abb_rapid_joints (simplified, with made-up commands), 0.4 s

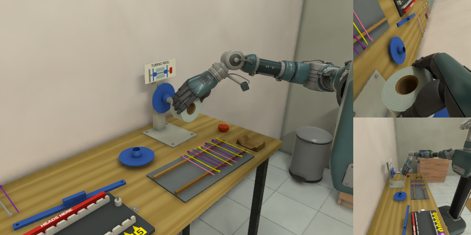R joints 53 68 -47 108 -89 51 121, 568 -216 148, 55 -3 -83, 17 98 8, 96, tips 14 -9 124, 22 104 125, 3 100 126, -13 97 123, -28 98 106. Torso joints 625. Base. Camera 126 598 511, 47 -78 -40, -86 -52 0
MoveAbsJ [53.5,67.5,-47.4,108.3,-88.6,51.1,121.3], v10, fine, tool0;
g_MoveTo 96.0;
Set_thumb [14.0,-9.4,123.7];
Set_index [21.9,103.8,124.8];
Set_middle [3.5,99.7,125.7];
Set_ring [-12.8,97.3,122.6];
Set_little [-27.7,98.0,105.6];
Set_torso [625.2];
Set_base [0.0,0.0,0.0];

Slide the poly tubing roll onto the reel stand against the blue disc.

MoveAbsJ [56.1,61.3,-47.4,98.0,-88.0,53.3,114.1], v150, fine, tool0;
g_MoveTo 81.1;
Set_thumb [13.4,21.1,127.0];
Set_index [19.9,82.8,127.8];
Set_middle [4.6,89.5,125.6];
Set_ring [-12.1,92.8,122.8];
Set_little [-27.4,99.1,104.6];
Set_base [0.0,-0.1,0.0];
